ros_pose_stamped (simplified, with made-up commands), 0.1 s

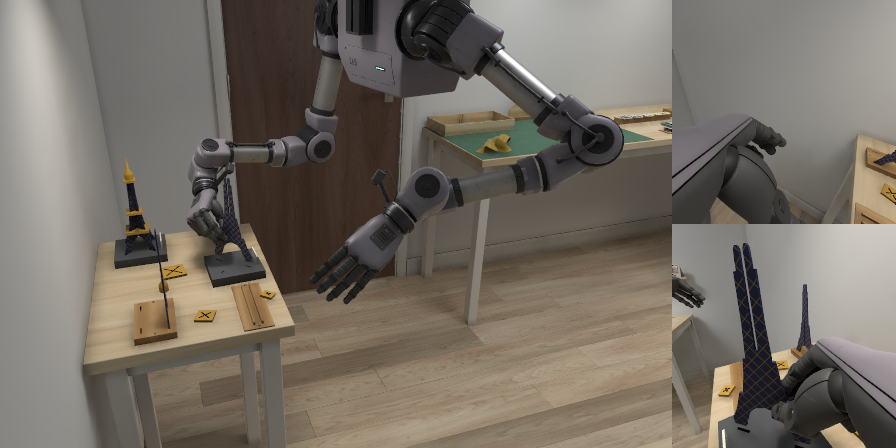R 425 -106 90, -31 60 -74, 78 61 17, 0, tips 15 41 123, 21 53 125, 5 52 125, -12 43 56, -28 40 51. L 348 331 192, 37 -53 -77, -82 -58 0, 96, tips 15 12 123, 26 -105 124, 5 -106 125, -16 -106 122, -40 -102 103. Base. Camera 774 1144 700, -43 -80 -41, -88 47 -1
right_pose: {position: {x: 0.4249, y: -0.1064, z: 0.0903}, orientation: {x: -0.381, y: -0.852, z: -0.224, w: 0.281}}
right_gripper: {position: 0.0000}
right_thumb: {thumb_x: 0.0151, thumb_y: 0.0412, thumb_z: 0.1234}
right_index: {index_x: 0.0210, index_y: 0.0533, index_z: 0.1247}
right_middle: {middle_x: 0.0050, middle_y: 0.0517, middle_z: 0.1247}
right_ring: {ring_x: -0.0118, ring_y: 0.0429, ring_z: 0.0558}
right_little: {little_x: -0.0278, little_y: 0.0404, little_z: 0.0506}
left_pose: {position: {x: 0.3482, y: 0.3311, z: 0.1921}, orientation: {x: 0.835, y: -0.432, z: 0.302, w: 0.159}}
left_gripper: {position: 0.0960}
left_thumb: {thumb_x: 0.0151, thumb_y: 0.0120, thumb_z: 0.1231}
left_index: {index_x: 0.0259, index_y: -0.1054, index_z: 0.1244}
left_middle: {middle_x: 0.0050, middle_y: -0.1062, middle_z: 0.1253}
left_ring: {ring_x: -0.0161, ring_y: -0.1064, ring_z: 0.1217}
left_little: {little_x: -0.0397, little_y: -0.1020, little_z: 0.1032}
base: {forward: 0.0000, left: 0.0000, turn_left: 0.000}

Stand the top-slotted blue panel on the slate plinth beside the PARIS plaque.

right_pose: {position: {x: 0.4249, y: -0.1064, z: 0.0863}, orientation: {x: -0.381, y: -0.851, z: -0.225, w: 0.281}}
right_thumb: {thumb_x: 0.0203, thumb_y: 0.0762, thumb_z: 0.1027}
right_index: {index_x: 0.0190, index_y: 0.0334, index_z: 0.1147}
right_middle: {middle_x: 0.0050, middle_y: 0.0333, middle_z: 0.1128}
right_ring: {ring_x: -0.0117, ring_y: 0.0429, ring_z: 0.0557}
right_little: {little_x: -0.0274, little_y: 0.0397, little_z: 0.0513}
left_pose: {position: {x: 0.3481, y: 0.3311, z: 0.1920}, orientation: {x: 0.835, y: -0.432, z: 0.302, w: 0.159}}
left_thumb: {thumb_x: 0.0150, thumb_y: 0.0119, thumb_z: 0.1231}
base: {forward: 0.0000, left: 0.0001, turn_left: 0.000}
